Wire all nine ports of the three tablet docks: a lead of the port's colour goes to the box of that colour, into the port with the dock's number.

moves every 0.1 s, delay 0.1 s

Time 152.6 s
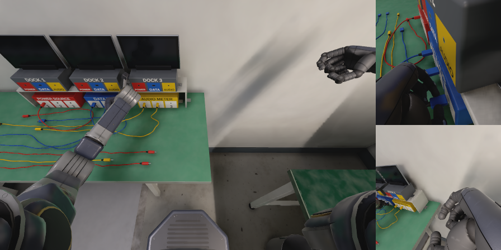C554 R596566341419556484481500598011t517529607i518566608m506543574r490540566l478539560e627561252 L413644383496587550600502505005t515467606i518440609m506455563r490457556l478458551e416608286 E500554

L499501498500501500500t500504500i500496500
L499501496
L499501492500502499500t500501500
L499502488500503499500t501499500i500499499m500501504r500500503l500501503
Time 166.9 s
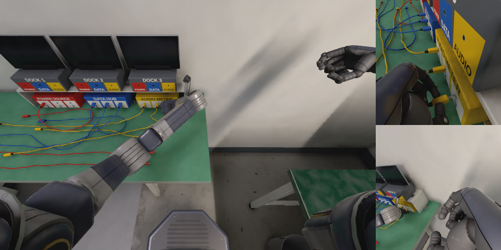C554 R596566341419556484481500598011t517529607i518566608m506543574r490540566l478539560e627561252 L478644379496585553600500508002t518466606i519443608m507455562r490457556l478459551e456607296 E500554

hold
hold
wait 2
L499499500
L499499496500501500500
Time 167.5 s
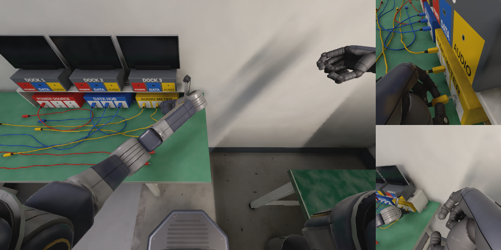C554 R596566341419556484481500598011t517529607i518566608m506543574r490540566l478539560e627561252 L478644380496585553600500508002t519466606i519443608m507455562r490457556l478459551e456607296 E500554

L499500492500503500500
L498500492499505500500
L498499494499507500500
L499499496500507500500
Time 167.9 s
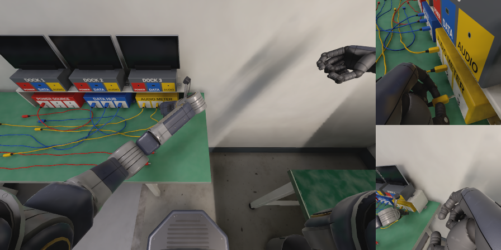C554 R596566341419556484481500598011t517529607i518566608m506543574r490540566l478539560e627561251 L478644377498585553600500504002t519466606i519443608m507455562r490457556l478459551e454610294 E500554

L500499497500505500500
hold
L499499499500501500500t499488494
hold
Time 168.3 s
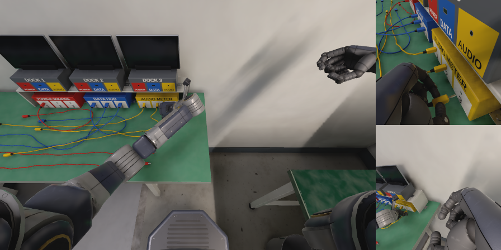C554 R596566341419556484481500598011t517529607i518566608m506543574r490540566l478539560e627561251 L478644376502585552600500496002t519466606i519443608m507455562r490457556l478459551e452612292 E500554

hold
hold
hold
hold
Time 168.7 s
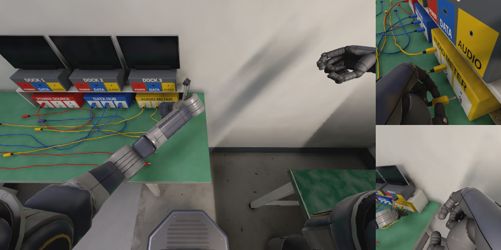C554 R596566341419556484481500598011t517529607i518566608m506543574r490540566l478539560e627561251 L478644376502585552600500496002t518466606i519443608m507455562r490457556l478459551e451612292 E500554

hold
hold
hold
hold
hold
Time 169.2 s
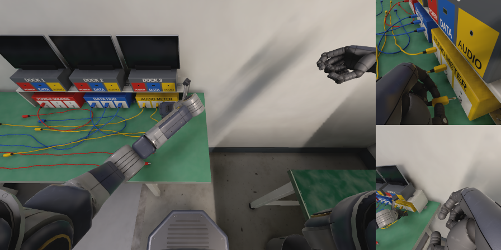C554 R596566341419556484481500598011t517529607i518566608m506543574r490540566l478539560e627561251 L478644376502585552600500496002t517466606i519443608m507455562r490457556l478459551e451612292 E500554

hold
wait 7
L499499500501499500500
L499499500501498500500
L499499500502497500500
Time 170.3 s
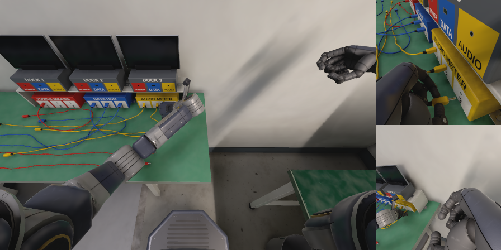C554 R596566341419556484481500598011t517529607i518566608m506543574r490540566l478539560e627561251 L478644377502585553600500497002t517466606i519443608m507455562r490457556l478459551e452612292 E500554

L499499501502496500500
L499499501502497499500
L499499500502497499500
L499500500502497500500
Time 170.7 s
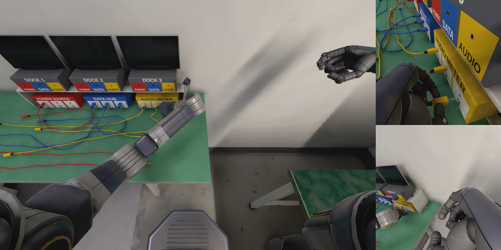C554 R596566341419556484481500598011t517529607i518566608m506543574r490540566l478539560e627561251 L478644377500583555600499501002t517466606i519443608m507455562r490457556l478459551e453611293 E500554

L499499501502497500500t502488494
L499499502
L499499504501499500500
L499500504
